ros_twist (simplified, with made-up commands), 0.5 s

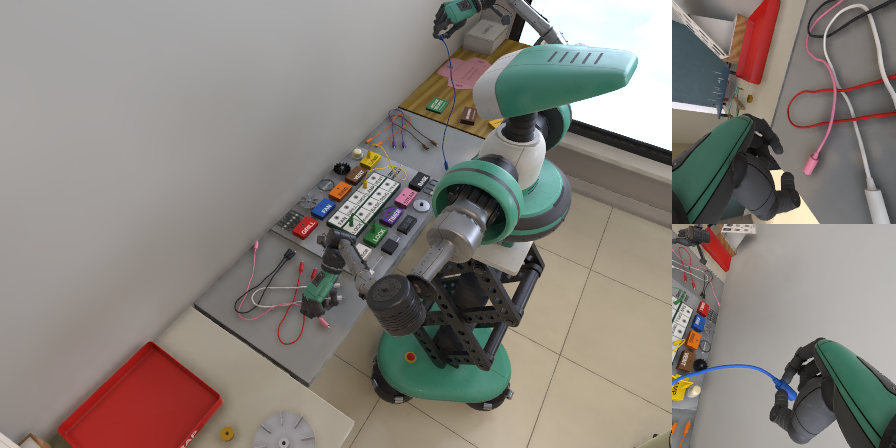R 404 -362 1303, 51 12 -85, 33 89 32, 2, tips 19 34 106, 19 57 108, 7 45 62, -10 43 55, -22 42 51. L 274 459 874, -42 17 -89, -41 -91 2, 14, tips 17 -26 107, 17 -67 107, 6 -44 74, -10 -40 66, -22 -39 59. Base. Camera -98 951 1942, 37 -55 -75, -83 -56 0

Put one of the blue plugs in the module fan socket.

right_twist: {linear: {x: 0.019, y: 0.194, z: -0.122}, angular: {x: 0.28, y: 0.38, z: 0.16}}
right_gripper: {position: 0.000}
right_thumb: {thumb_x: 0.000, thumb_y: 0.000, thumb_z: 0.000}
right_index: {index_x: 0.000, index_y: 0.000, index_z: 0.000}
right_middle: {middle_x: 0.000, middle_y: 0.000, middle_z: 0.000}
right_ring: {ring_x: 0.000, ring_y: 0.000, ring_z: 0.000}
right_little: {little_x: 0.000, little_y: 0.000, little_z: 0.000}
left_twist: {linear: {x: 0.000, y: 0.000, z: -0.033}, angular: {x: 0.02, y: -0.01, z: 0.04}}
left_gripper: {position: 0.014}
left_thumb: {thumb_x: 0.000, thumb_y: 0.000, thumb_z: 0.000}
left_index: {index_x: 0.000, index_y: 0.000, index_z: 0.000}
left_middle: {middle_x: 0.000, middle_y: 0.000, middle_z: 0.000}
left_ring: {ring_x: 0.000, ring_y: 0.000, ring_z: 0.000}
left_little: {little_x: 0.000, little_y: 0.000, little_z: 0.000}
cmd_vel: {linear: {x: 0.000, y: 0.000}, angular: {z: 0.000}}
